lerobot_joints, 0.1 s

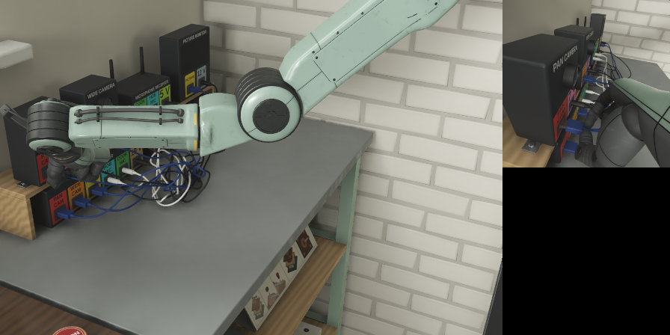R joints -32 42 49 -47 -94 133, 739 207 120, 47 -5 -88, -7 -100 2, 0, tips 23 45 129, 24 71 132, 8 53 77, -13 50 68. Torso joints 723. Base. Camera -47 1004 707, 39 -80 -46, -90 -44 2
{"j1.pos": -32.3, "j2.pos": 42.0, "j3.pos": 49.0, "j4.pos": -46.5, "j5.pos": -94.1, "j6.pos": 133.4, "grip.pos": 0, "thumb_x.pos": 23.1, "thumb_y.pos": 44.9, "thumb_z.pos": 128.7, "index_x.pos": 24.3, "index_y.pos": 70.9, "index_z.pos": 132.2, "middle_x.pos": 8.3, "middle_y.pos": 53.0, "middle_z.pos": 76.6, "ring_x.pos": -13.4, "ring_y.pos": 50.2, "ring_z.pos": 68.4, "t1.pos": 723.0, "forward.pos": 0.0, "left.pos": 0.0, "turn_left.pos": 0.0}

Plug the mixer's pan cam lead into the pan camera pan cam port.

{"j1.pos": -32.5, "j2.pos": 46.6, "j3.pos": 40.2, "j4.pos": -46.8, "j5.pos": -94.7, "j6.pos": 136.2, "grip.pos": 0, "thumb_x.pos": 26.9, "thumb_y.pos": 72.4, "thumb_z.pos": 109.5, "index_x.pos": 30.0, "index_y.pos": 42.8, "index_z.pos": 111.4, "middle_x.pos": 8.3, "middle_y.pos": 52.9, "middle_z.pos": 76.5, "ring_x.pos": -13.4, "ring_y.pos": 51.2, "ring_z.pos": 67.8, "t1.pos": 723.0, "forward.pos": 0.0, "left.pos": 0.0, "turn_left.pos": 0.0}
